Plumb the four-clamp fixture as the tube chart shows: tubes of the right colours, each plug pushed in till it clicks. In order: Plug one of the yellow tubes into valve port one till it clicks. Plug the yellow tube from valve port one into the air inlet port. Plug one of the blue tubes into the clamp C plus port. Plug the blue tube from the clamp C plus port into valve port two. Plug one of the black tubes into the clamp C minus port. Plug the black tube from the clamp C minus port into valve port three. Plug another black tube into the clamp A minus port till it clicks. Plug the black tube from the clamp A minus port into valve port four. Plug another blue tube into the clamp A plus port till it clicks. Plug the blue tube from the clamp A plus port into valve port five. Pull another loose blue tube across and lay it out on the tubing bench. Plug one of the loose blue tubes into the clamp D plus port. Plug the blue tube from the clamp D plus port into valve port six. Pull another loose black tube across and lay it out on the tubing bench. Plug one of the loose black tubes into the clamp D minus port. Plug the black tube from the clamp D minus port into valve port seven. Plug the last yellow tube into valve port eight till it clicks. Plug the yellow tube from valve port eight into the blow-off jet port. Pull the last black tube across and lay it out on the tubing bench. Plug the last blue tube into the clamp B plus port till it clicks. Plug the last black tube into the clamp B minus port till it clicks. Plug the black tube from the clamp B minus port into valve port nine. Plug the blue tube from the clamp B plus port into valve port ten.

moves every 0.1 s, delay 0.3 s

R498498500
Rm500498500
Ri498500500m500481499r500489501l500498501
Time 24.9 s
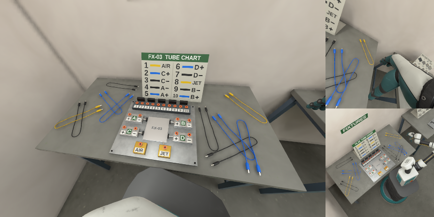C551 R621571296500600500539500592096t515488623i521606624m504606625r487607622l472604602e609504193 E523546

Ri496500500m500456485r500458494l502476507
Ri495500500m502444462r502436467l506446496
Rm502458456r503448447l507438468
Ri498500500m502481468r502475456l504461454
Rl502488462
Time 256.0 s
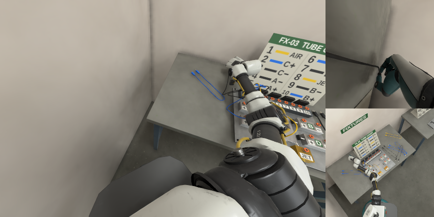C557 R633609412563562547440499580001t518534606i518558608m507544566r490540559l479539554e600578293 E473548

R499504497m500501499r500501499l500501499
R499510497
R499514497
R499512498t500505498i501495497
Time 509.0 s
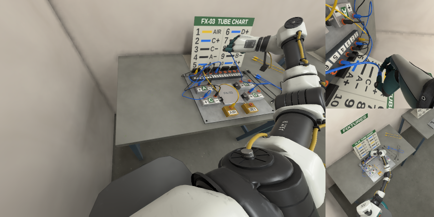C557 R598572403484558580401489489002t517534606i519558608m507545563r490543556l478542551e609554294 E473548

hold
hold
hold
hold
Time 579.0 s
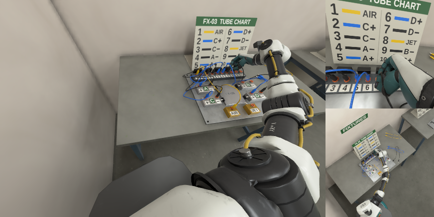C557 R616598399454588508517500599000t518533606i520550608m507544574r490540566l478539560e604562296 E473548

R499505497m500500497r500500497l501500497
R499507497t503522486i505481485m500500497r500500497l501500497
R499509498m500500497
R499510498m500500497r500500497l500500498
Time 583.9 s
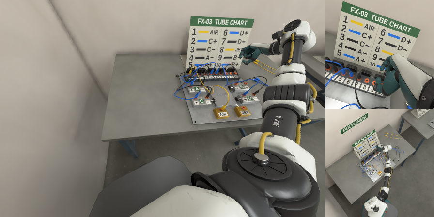C557 R622583396463593506496491600011t517529607i517566608m506543574r490540566l479539559e601556301 E473548

B481468514
B480467514
B479466514
B479464515
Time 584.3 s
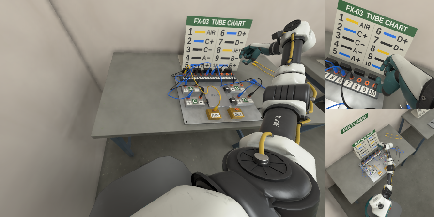C557 R622583396463593506496491600011t517529607i517566608m506543574r490540566l479539559e601556301 E473548

B478462516
B478462517
B477462517
B477461516
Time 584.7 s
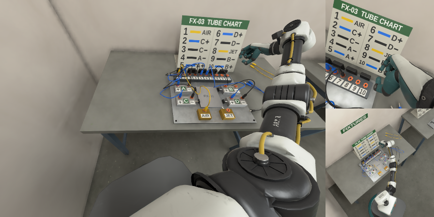C557 R622583396463593506496491600011t517529607i517566608m506543574r490540566l479539559e601556301 E473548

B476460517
B476460517
B476459518
B476459518
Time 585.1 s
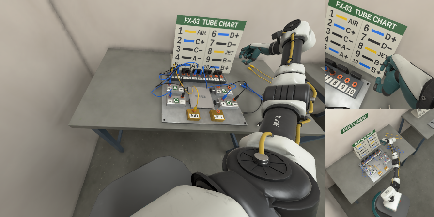C557 R622583396463593506496491600011t517529607i517566608m506543574r490540566l479539559e601556301 E473548

B475459518
B475459517
B476459517
B476459518
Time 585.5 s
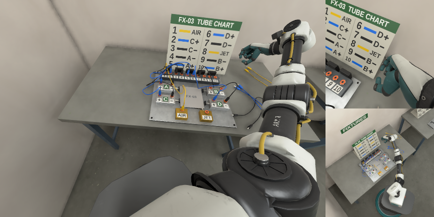C557 R622583396463593506496491600011t517529607i517566608m506543574r490540566l479539559e601556301 E473548

B476459518
B477460517
B477460517
B477462516
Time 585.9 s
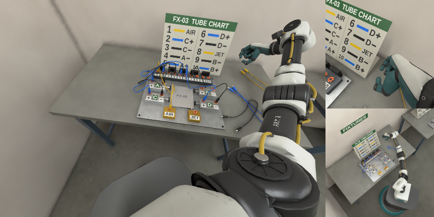C557 R622583396463593506496491600011t517529607i517566608m506543574r490540566l479539559e600556301 E473548

B477463516
B478463516
B479464515
B479465515
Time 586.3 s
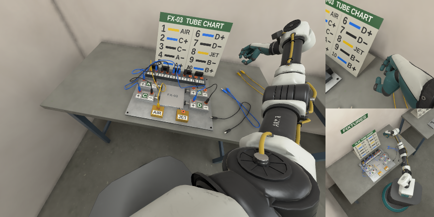C557 R622583396463593506496491600011t517529607i517566608m506543574r490540566l479539559e599556301 E473548

B480466515
B481468514
B481469513
B482470513
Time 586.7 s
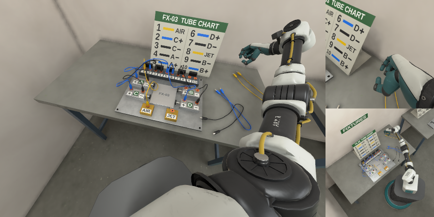C557 R622583396463593506496491600011t517529607i517566608m506543574r490540566l479539559e599556301 E473548

B483472512
B484474511
B485476511
B487478510
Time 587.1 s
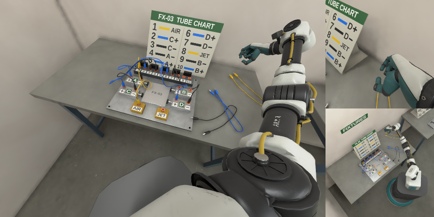C557 R622583396463593506496491600011t517529607i517566608m506543574r490540566l479539559e600556301 E473548

B488479509
B489481508
B490483507
B491485506
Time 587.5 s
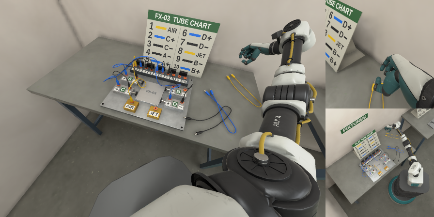C557 R622583396463593506496491600011t517529607i517566608m506543574r490540566l479539559e601556301 E473548

B492487506
B493489505
B494491504
B496493503
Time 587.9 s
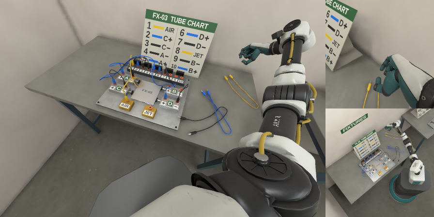C557 R621583396463593506496491600011t517529607i517566608m506543574r490540566l479539559e600556301 E473548

B497495502
hold
hold
hold
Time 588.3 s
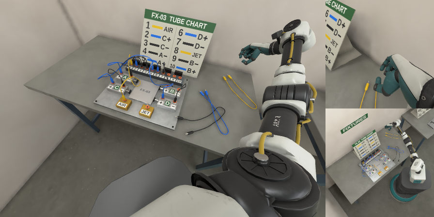C557 R622583396463593506496491600011t517529607i517566608m506543574r490540566l479539559e600556301 E473548

hold
hold
R498494495502495497500
R498490494504490494500
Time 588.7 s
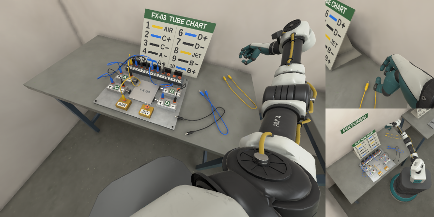C557 R622583396463593506496491600011t517529607i517566608m506543574r490540566l479539559e601556301 E473548

R497488492507484491500
R496489491509480489500
R497491490511477488500
R497494490512476487500
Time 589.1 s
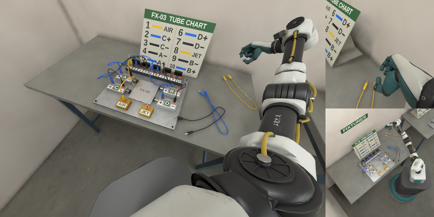C557 R622581395468594507486488598011t517529607i517566608m506543574r490540566l479539559e600555302 E473548

R496497490513476487500
R496498491513477487500
R496498492514478487500
R495498492516478487500
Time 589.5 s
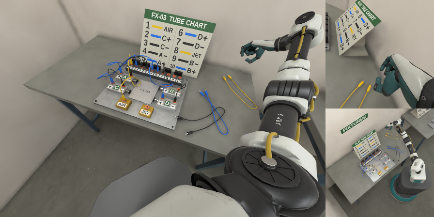C557 R622578392483597515448478583011t517529607i517566608m506543574r490540566l479539559e600553302 E473548

R494498493517478487500
R494498494517479487500
R493501495517480487500
R493504496518480487500
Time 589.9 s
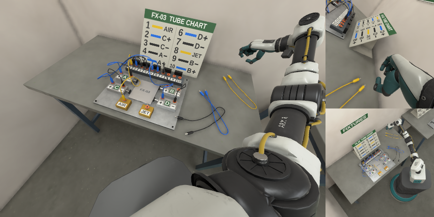C557 R621578391493595530424476561011t517529607i517566608m506543574r490540566l479539559e604553298 E473548

R493510497518481488500
R493517498519482489500
R492527498519483488500
R492536499519484488500
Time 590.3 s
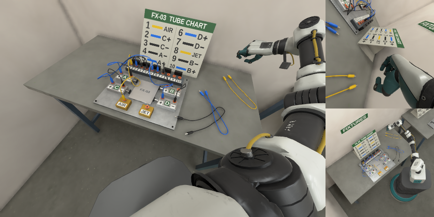C557 R619580392499584554406482527011t517529607i517566608m506543574r490540566l479539559e610548291 E473548

R491540499517486489500
R492539500516488491500
R495532499510492494500
R497525498
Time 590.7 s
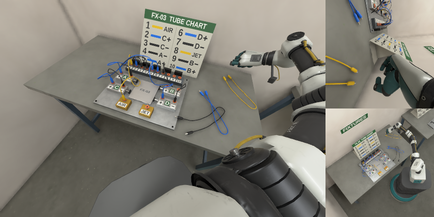C557 R617592394498570571400493504011t517529607i517566608m506543574r490540566l479539559e611545289 E473548

R497514498501499499500
R497506497
R498501497
hold
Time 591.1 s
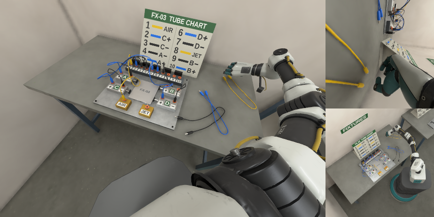C557 R615605395495562579400500495011t517529607i517566608m506543574r490540566l479539559e610555289 E473548

hold
hold
hold
R499497496
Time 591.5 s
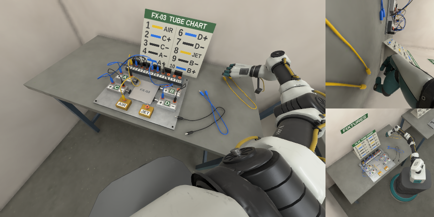C557 R615606395496562579400500494011t517529607i517566608m506543574r490540566l479539559e609557290 E473548

R499497495
R498497495
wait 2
R499503497500498500500
R500510497500497500500
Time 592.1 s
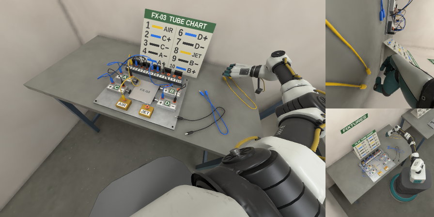C557 R615606395496562579400500495011t517529607i517566608m506543574r490540566l479539559e610556289 E473548

R499515498500496500500
R499514499500496500500
R497512498
R497510497
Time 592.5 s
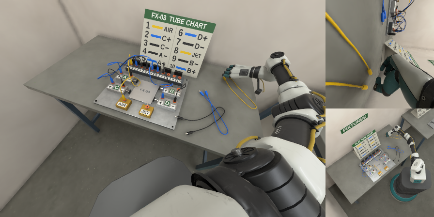C557 R615609395493562578400500492011t517529607i517566608m506543574r490540566l479539559e607562292 E473548

R498507496
R498505496t500504500i501495500
R498502497
R498500497t500504500i500495500
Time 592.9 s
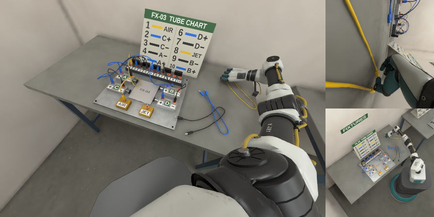C557 R615615395491562578401500488011t517529607i517566608m506543574r490540566l479539559e602566296 E473548

R498500497i500495500
Ri500495500
Rt501502500i501495500
R499499497t501503500i501495500
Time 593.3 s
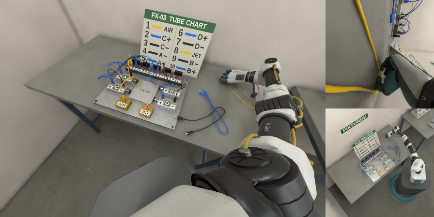C557 R615616395491562578401500489005t517532607i518561608m506543574r490540566l479539559e602566297 E473548

R499497497t501501499i501497499
R499494497t501507496i501492495m500500498r500501498l500500498
R499489497t501513492i502487491m500500497r500500497
R498484497t501510494i502490494m500500497l500500497
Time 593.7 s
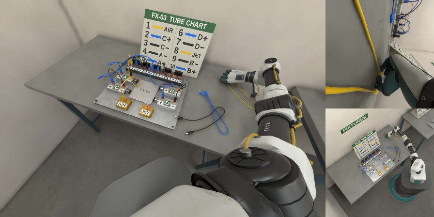C557 R615616395491562578401500489002t517534607i518558609m506543574r490540566l479539559e602566297 E473548

R498481496t500505497i499494496m500500497r500500497
R498481496t502504498m500500497r500500497l501500498
R498487497m500500497r500500497l501501498
Rm500500497r500500497l501501498
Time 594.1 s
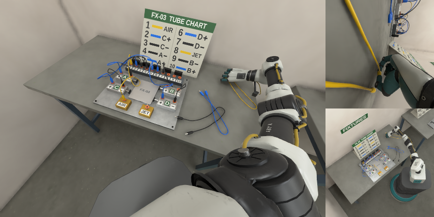C557 R615613395491562578401500489000t517535605i522557608m506544571r490540564l479540557e604564295 E473548

Ri501494497m500500497r500500497l500500498
Rt500505497m500500497l500500498
Rm500500497r500501497l500500498
R499492496501499500500
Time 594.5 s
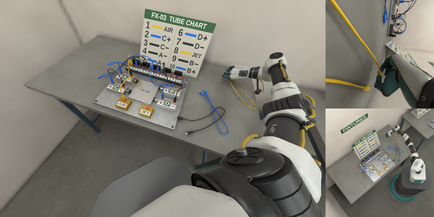C557 R615609395491562578401500489001t518534606i518558607m506544567r490540560l479540554e605563294 E473548

R499482497502498500500m500501498l500501498
R498468498503497500500
R497457498504496500500r499501499
R497450497506495503500
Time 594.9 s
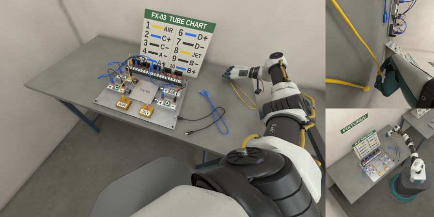C557 R615608395490561578401500488001t518534606i518558608m506544564r491541557l479540552e605562294 E473548

R497446498507496508500
R496449499508497511500t500506497i501493496r500502499l500501500
R495453499508497511500t500507496i502492495
R492462501508498508500t500509495i502490494
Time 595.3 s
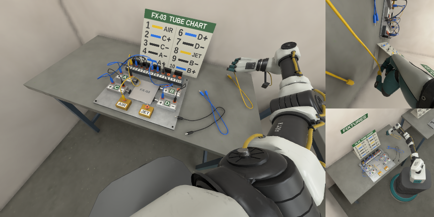C557 R614591396484556582402498482002t518534606i518558608m506545563r490542556l479541551e606556294 E473548

R487474503507498504500t500505498i501494497m500501499
R488487503505498501500
R492493500
Rt500507497i501492496
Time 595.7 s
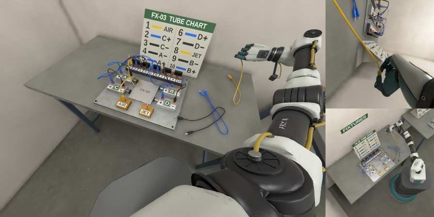C557 R613574397475545586403488478002t518534606i519558607m506545563r490543555l478542551e605553296 E473548

hold
hold
hold
hold
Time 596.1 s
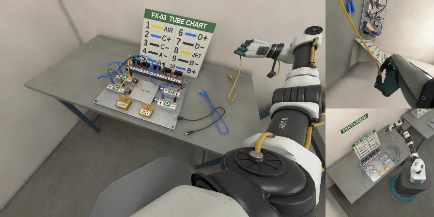C557 R610571399473541587404488476002t518534606i518558608m506546562r490543555l478542551e605553297 E473548

R498499497
R497500497
hold
R498498496
